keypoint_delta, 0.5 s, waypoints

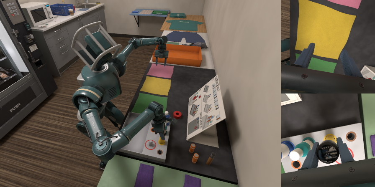R 119 745 525, 26 97 -5, -24 1 -97, 39. L 164 654 1181, -1 100 -1, 97 0 -23, 60. Base. Camera 863, -1 64 77, 100 2 0

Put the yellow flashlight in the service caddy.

R500516500499499494502499505 L500500500 B500500500
